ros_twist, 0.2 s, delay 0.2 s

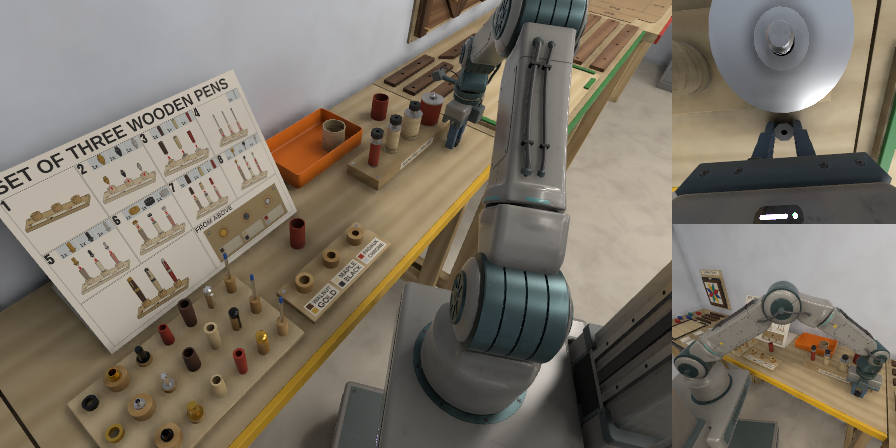R 100 -623 873, 0 -1 -100, -44 -90 1, 25. Base. Camera 217 312 1495, 12 -67 -73, -97 -23 5

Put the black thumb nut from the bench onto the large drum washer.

twist: {linear: {x: 0.007, y: -0.001, z: 0.069}, angular: {x: 0.00, y: 0.00, z: 0.00}}
gripper: {position: 0.000}
cmd_vel: {linear: {x: 0.000, y: 0.000}, angular: {z: 0.00}}
